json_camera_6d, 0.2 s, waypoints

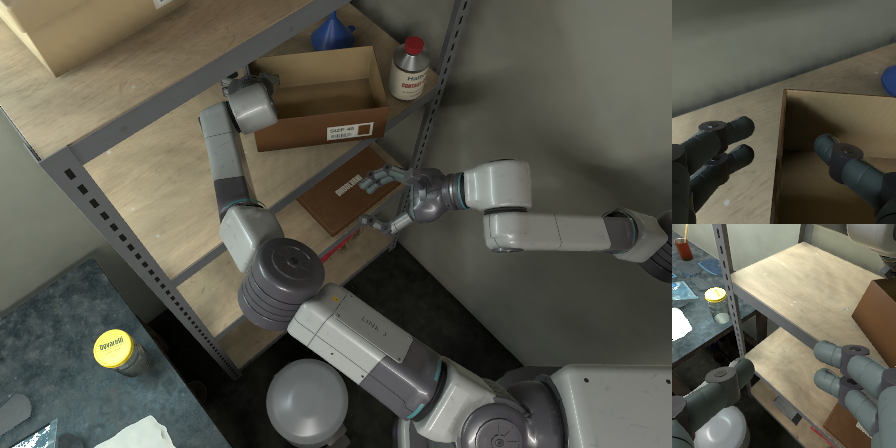R 58 -38 914, -83 8 54, 11 -94 31, 43, tips 0 -31 146, 12 30 147, -12 30 147. L -193 -323 1153, -19 -48 86, 98 -17 12, 44, tips 0 31 145, 12 -30 146, -12 -30 146. Camera 2018, 2 -44 -90
{"right": {"position": [0.058, -0.038, 0.914], "rotation": [-0.540, -0.322, -0.778, 0.110, -0.943, 0.314], "gripper": 0.043, "thumb": [0.000, -0.031, 0.146], "index": [0.012, 0.030, 0.147], "middle": [-0.012, 0.030, 0.147]}, "left": {"position": [-0.193, -0.323, 1.153], "rotation": [-0.087, -0.863, -0.498, 0.979, -0.167, 0.118], "gripper": 0.044, "thumb": [0.000, 0.031, 0.145], "index": [0.012, -0.030, 0.146], "middle": [-0.012, -0.030, 0.146]}}

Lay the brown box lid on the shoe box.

{"right": {"position": [0.058, -0.038, 0.914], "rotation": [-0.540, -0.322, -0.778, 0.110, -0.943, 0.314], "gripper": 0.044, "thumb": [0.000, -0.031, 0.146], "index": [0.012, 0.030, 0.146], "middle": [-0.012, 0.030, 0.147]}, "left": {"position": [-0.193, -0.327, 1.143], "rotation": [-0.087, -0.863, -0.498, 0.979, -0.167, 0.118], "gripper": 0.044, "thumb": [0.000, 0.031, 0.145], "index": [0.012, -0.030, 0.146], "middle": [-0.012, -0.030, 0.146]}}
